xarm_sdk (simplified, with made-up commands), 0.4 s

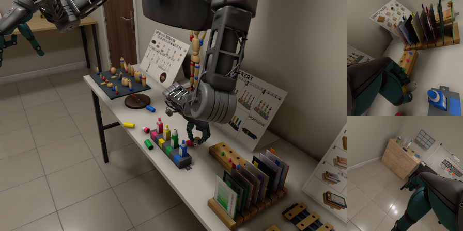R 511 -141 1302, 0 0 -100, 100 0 0, 96, tips 15 -12 123, 23 106 124, 6 106 125, -10 40 66. L 13 126 894, -1 0 -100, 53 -85 0, 19, tips 15 -27 124, 24 -59 125, 6 -63 125, -10 -41 60. Base. Camera 683 706 1585, -57 -62 -54, -74 67 1
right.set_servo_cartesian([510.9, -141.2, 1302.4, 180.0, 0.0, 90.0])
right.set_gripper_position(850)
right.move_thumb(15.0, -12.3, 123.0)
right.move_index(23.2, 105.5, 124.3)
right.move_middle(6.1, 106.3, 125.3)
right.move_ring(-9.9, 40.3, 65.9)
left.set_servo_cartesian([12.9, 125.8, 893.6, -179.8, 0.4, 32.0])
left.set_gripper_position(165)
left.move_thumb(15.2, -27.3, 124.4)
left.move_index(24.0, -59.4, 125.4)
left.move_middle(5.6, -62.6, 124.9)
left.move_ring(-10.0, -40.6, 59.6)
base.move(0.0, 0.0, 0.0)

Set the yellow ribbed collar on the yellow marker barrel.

right.set_servo_cartesian([510.9, -141.3, 1302.4, 180.0, 0.0, 90.0])
right.move_thumb(14.9, -12.0, 123.1)
right.move_index(22.6, 105.6, 124.3)
right.move_middle(5.4, 106.3, 125.3)
right.move_ring(-9.9, 40.1, 66.0)
left.set_servo_cartesian([21.5, 88.3, 934.9, -179.3, -16.4, 65.0])
left.set_gripper_position(33)
left.move_thumb(16.5, -44.6, 119.4)
left.move_index(22.5, -50.5, 122.5)
left.move_middle(5.3, -54.3, 121.5)
left.move_ring(-10.0, -41.7, 56.2)
